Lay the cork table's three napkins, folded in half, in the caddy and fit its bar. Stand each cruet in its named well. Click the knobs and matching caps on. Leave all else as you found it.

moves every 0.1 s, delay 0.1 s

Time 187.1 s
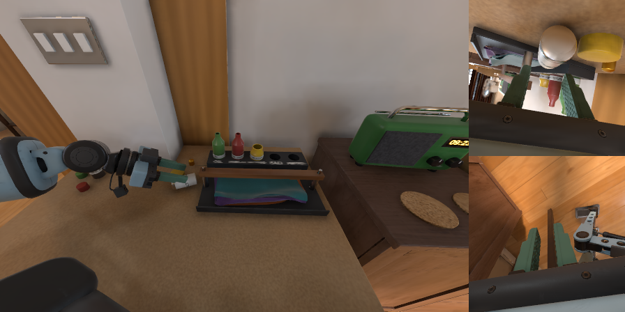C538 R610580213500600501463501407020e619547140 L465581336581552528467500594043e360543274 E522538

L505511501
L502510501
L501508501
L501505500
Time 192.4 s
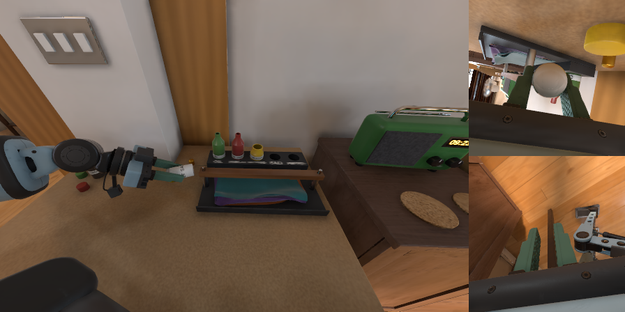C538 R610580213500600501463501407020e619547140 L462579334581552528468499595035e359542270 E522538

L502480498506507506500
L504476498507510508500
L505476498508511508500
L506478498509511508500
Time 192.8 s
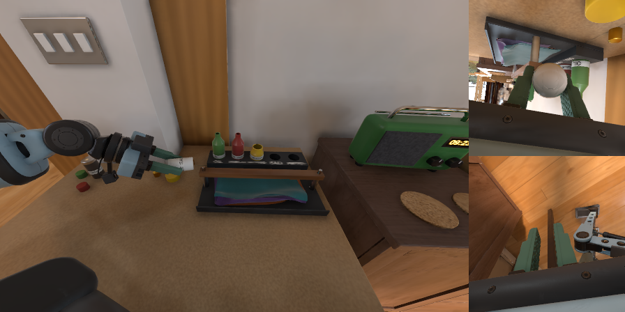C538 R610580213500600501463501407020e619547140 L464570334579557523480488597035e360542272 E522538

L506482499509511508500
L507486499509511508500
L508489500508511508500
L509489500508511508500
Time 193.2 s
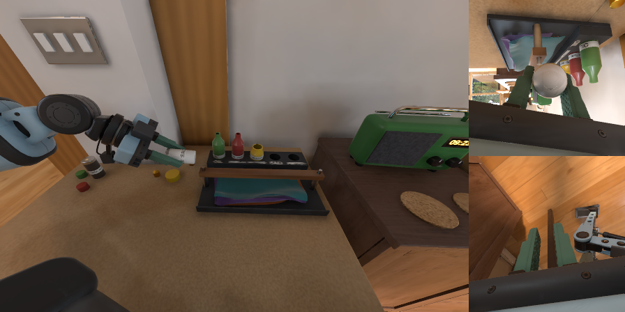C538 R610580213500600501463501407020e619547140 L467563333575563519498474596035e363542278 E522538

L511490500509510508500
L512491500509510508500
L512492500509511508500
L513492501509511508500e516497520
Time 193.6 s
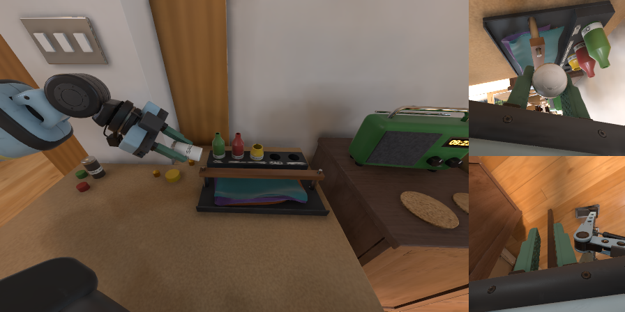C538 R610580213500600501463501407020e619547140 L472559333569570516518462591035e368543287 E522538

L514492501509511508500e519495521
L515493501508511508500e520495521
L516495501508510508500
L516495502509510508500
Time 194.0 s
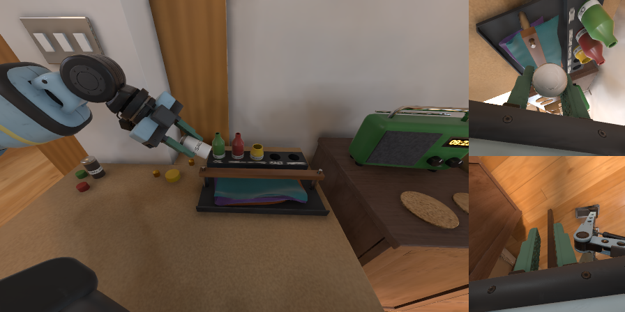C538 R610580213500600501463501407020e619547140 L478555333563576514537455581035e376541296 E522538

L516496502509511508500
L515497502508511508500
L515498502509511508500
L515499502509510508500
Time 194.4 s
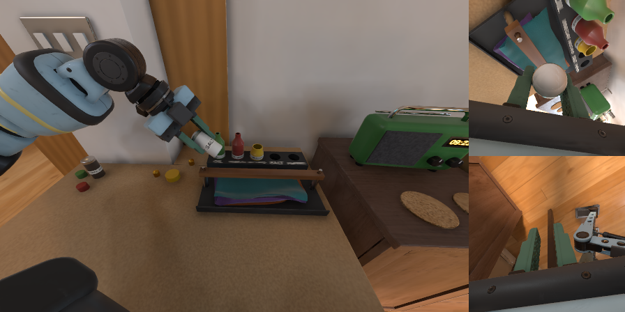C538 R610580213500600501463501407020e619547140 L485554334556582515555451567035e385539304 E522538

L515499502509510508500
L515499503509511508500
L515501503508511508500
L515501503508511508500
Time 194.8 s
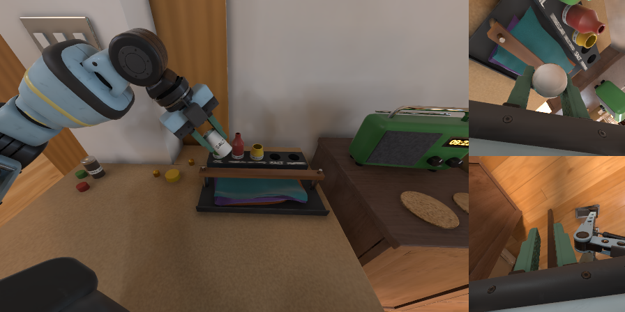C538 R610580213500600501463501407020e619547140 L491554335548586518571450550035e395537310 E522538

L515500503509511508500
L515500504509510508500
L515500504509510508500e520490507
L515500505509511508500
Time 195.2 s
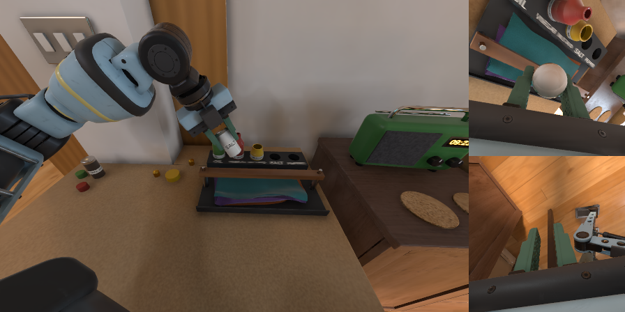C538 R610580213500600501463501407020e619547140 L498555337540589522583455532035e404535314 E522538

L515500505508511508500
L516500505508510508500
L517500505509510508500
L517500506509511508500
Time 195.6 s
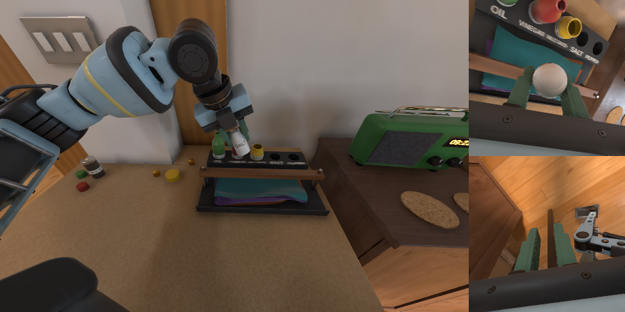C538 R610580213500600501463501407020e619547140 L505555339533590527592463512035e413531317 E522538

L518501507509511508500
L519501508509511508500
L521500508508510508500
L523500509508510508500
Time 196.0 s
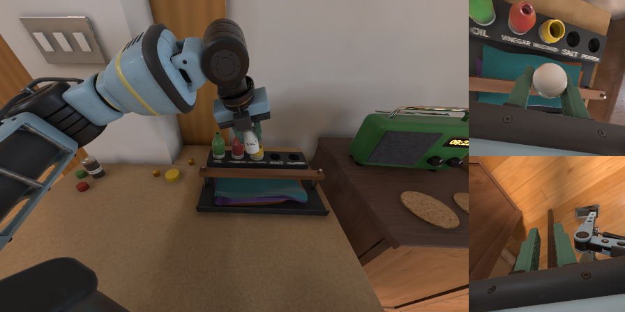C538 R610580213500600501463501407020e619547140 L513555342527590534596474492035e423529318 E522538

L524502511508510508500
L524503513508510507500
L524505514508509506500e525495499
L523507515507508505500e522495498
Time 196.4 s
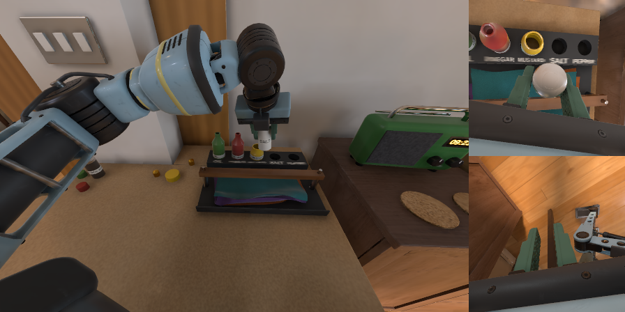C538 R610580213500600501463501407020e619547140 L523556347522588541596488476035e435527319 E522538

L522508515506507505500e522499498
L520510516505506505500
L519513517504505504500
L516515517503504502500
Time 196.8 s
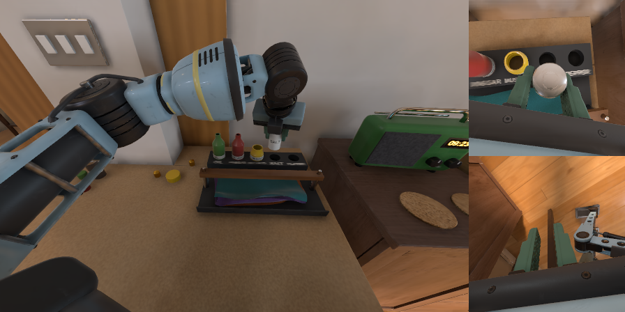C538 R610581214500600501463501407020e619547140 L533561354519587546594498465035e446527318 E522538

L511519515502503501500
L506523512
L503522510
L502519507
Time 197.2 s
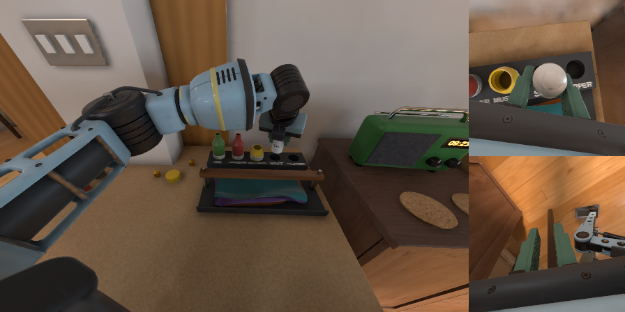C538 R610581214500600501463501407020e619547140 L537570361519586548593500462035e451532318 E522538

L500514505
L500510502
L500504501
hold
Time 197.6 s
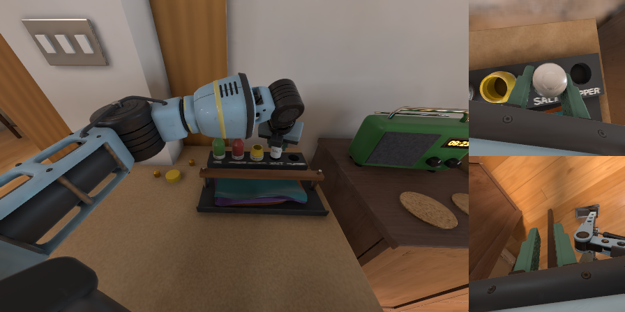C538 R610581214500600501463501407020e619547140 L537576362519586548593500462035e452536319 E522538

hold
L500500500
L500502500
L500504500
L500505500
L500505500
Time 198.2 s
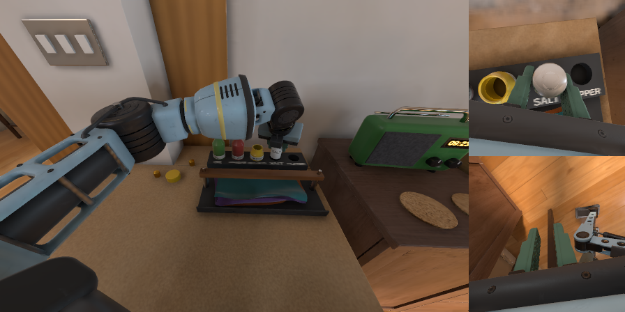C538 R610581214500600501463501407020e619547140 L537577362519586548593500462035e452536319 E522538

L500505500
L500505500e498498500
L500504500e498498500
L500504500
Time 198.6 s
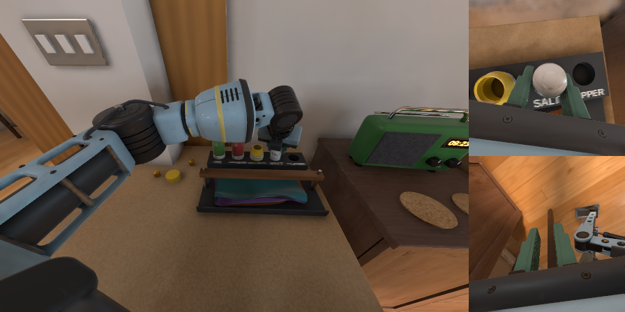C538 R610581213500600501463501407020e619547140 L537579362519586548593500462035e452537319 E522538

L500505500
L500505500
L500505500
L500505500
